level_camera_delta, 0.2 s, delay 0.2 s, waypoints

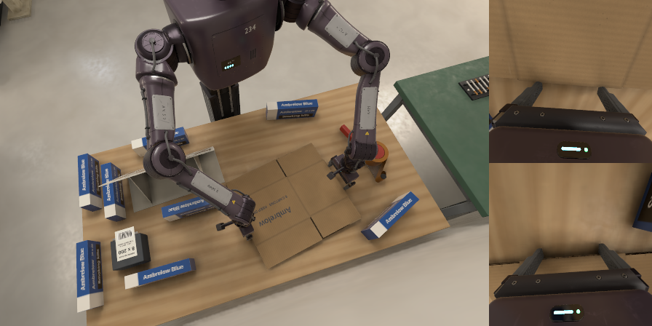R -35 1056 154, -3 100 -2, -44 0 90, 110. L 390 1040 363, 4 100 2, -44 0 90, 110. Base. Camera 1069, -2 92 38, 100 3 0

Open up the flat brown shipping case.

R523497512502499497500 L473448485498500504500 B500500500
